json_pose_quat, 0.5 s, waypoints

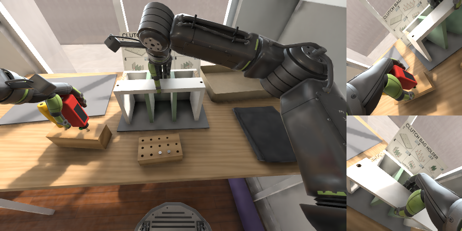R 508 57 189, 2 -3 -100, 99 12 1, 60, tips 15 2 124, 21 77 126, 4 77 125, -13 76 122, -27 88 110. L 375 308 166, 2 2 -100, -100 3 -2, 70, tips 15 -4 125, 21 -89 126, 4 -89 125, -12 -90 122, -28 -92 108. Base. Head 0 47. Camera 100 2 454, 68 0 -73, 0 -100 0
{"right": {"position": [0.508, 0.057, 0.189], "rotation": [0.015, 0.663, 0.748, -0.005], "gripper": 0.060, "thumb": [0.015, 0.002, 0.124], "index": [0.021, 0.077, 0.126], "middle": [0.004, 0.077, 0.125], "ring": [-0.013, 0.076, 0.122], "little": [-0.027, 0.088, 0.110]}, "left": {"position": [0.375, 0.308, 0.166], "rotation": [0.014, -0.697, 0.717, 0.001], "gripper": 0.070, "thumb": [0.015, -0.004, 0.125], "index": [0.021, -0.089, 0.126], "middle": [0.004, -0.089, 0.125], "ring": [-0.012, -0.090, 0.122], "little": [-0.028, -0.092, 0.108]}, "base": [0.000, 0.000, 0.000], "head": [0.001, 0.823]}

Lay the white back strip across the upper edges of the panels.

{"right": {"position": [0.510, 0.057, 0.194], "rotation": [0.014, 0.663, 0.748, -0.007], "gripper": 0.045, "thumb": [0.016, 0.044, 0.119], "index": [0.020, 0.055, 0.120], "middle": [0.005, 0.066, 0.123], "ring": [-0.012, 0.071, 0.121], "little": [-0.028, 0.087, 0.110]}, "left": {"position": [0.376, 0.308, 0.166], "little": [-0.028, -0.091, 0.109]}, "head": [-0.001, 0.822]}
